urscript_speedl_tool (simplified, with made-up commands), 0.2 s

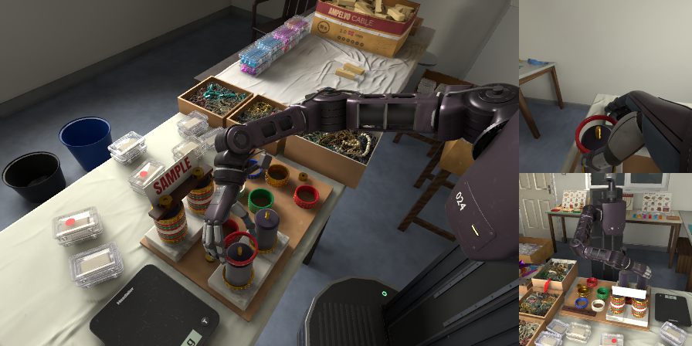R -2 524 294, 44 76 -48, -67 -8 -74, 67, tips 15 1 104, 18 84 106, 4 77 105, -11 85 102, -23 83 88. Base. Camera 693, 6 73 68, 100 -8 0

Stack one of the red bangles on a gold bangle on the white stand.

speedl(in_tool([-0.038, -0.003, 0.047, 0.00, 0.00, 0.00]), a=5)
rq_move(92)
set_thumb([0.000, 0.000, 0.000])
set_index([0.000, 0.000, 0.000])
set_middle([0.000, 0.000, 0.000])
set_ring([0.000, 0.000, 0.000])
set_little([0.000, 0.000, 0.000])
set_base([0.000, 0.000, 0.00])
